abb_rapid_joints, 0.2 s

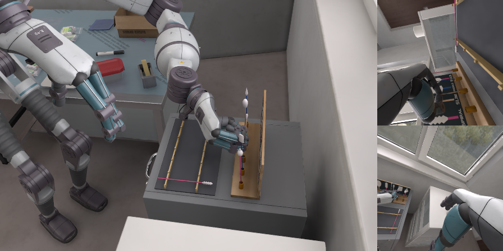R joints 112 49 -63 123 61 -97 65, 679 -142 1111, 0 0 -100, 100 0 0, 119, tips 21 -14 152, 30 130 154, 6 130 155. L joints 66 46 -58 106 -21 -34 10, 850 178 835, 88 32 -34, -40 89 -20, 0, tips 25 -47 133, 28 -66 135, 9 -54 84. Torso joints 407. Camera 1100 -391 1492, -44 57 -69, 82 56 -7
T_ROB_R: MoveAbsJ [111.7,49.0,-63.4,123.0,61.4,-96.9,65.5], vmax, fine, tool0;
T_ROB_R: g_MoveTo 119.0;
T_ROB_R: Set_thumb [21.3,-13.5,151.9];
T_ROB_R: Set_index [30.0,129.6,153.6];
T_ROB_R: Set_middle [5.7,130.2,154.5];
T_ROB_L: MoveAbsJ [66.0,45.9,-57.8,105.8,-21.5,-34.1,10.2], vmax, fine, tool0;
T_ROB_L: g_MoveTo 0.0;
T_ROB_L: Set_thumb [24.5,-47.4,133.2];
T_ROB_L: Set_index [27.6,-66.2,135.5];
T_ROB_L: Set_middle [9.1,-54.3,84.3];
Set_torso [406.9];

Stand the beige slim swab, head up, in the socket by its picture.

T_ROB_L: MoveAbsJ [65.6,45.6,-57.6,105.4,-22.1,-33.7,10.4], vmax, fine, tool0;
T_ROB_L: Set_thumb [24.9,-49.5,132.6];
T_ROB_L: Set_index [27.7,-63.5,133.9];
T_ROB_L: Set_middle [9.1,-54.3,84.5];
